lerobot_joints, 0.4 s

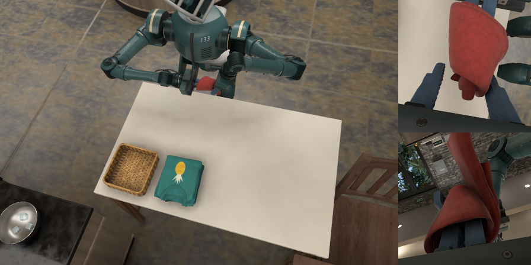R joints 85 29 -82 118 -60 3 156, 358 144 310, 0 100 7, -99 -1 11, 4. L joints 107 58 -70 112 -54 95 -25, 357 171 301, 0 -42 -91, -100 0 0, 50. Torso joints 308. Base. Camera 1118 411 1407, -42 -20 -88, -28 96 -8
{"right_j1.pos": 84.9, "right_j2.pos": 28.9, "right_j3.pos": -82.3, "right_j4.pos": 117.7, "right_j5.pos": -60.5, "right_j6.pos": 3.1, "right_j7.pos": 155.7, "right_grip.pos": 3, "left_j1.pos": 107.4, "left_j2.pos": 58.0, "left_j3.pos": -69.8, "left_j4.pos": 112.4, "left_j5.pos": -54.2, "left_j6.pos": 95.3, "left_j7.pos": -24.7, "left_grip.pos": 46, "t1.pos": 308.1, "forward.pos": 0.0, "left.pos": 0.0, "turn_left.pos": 0.0}

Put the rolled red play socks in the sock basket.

{"right_j1.pos": 84.8, "right_j2.pos": 28.9, "right_j3.pos": -82.2, "right_j4.pos": 117.7, "right_j5.pos": -60.4, "right_j6.pos": 3.2, "right_j7.pos": 155.7, "right_grip.pos": 1, "left_j1.pos": 107.5, "left_j2.pos": 58.3, "left_j3.pos": -69.7, "left_j4.pos": 112.5, "left_j5.pos": -54.0, "left_j6.pos": 95.6, "left_j7.pos": -24.8, "left_grip.pos": 46, "t1.pos": 308.1, "forward.pos": 0.0, "left.pos": 0.1, "turn_left.pos": 0.0}
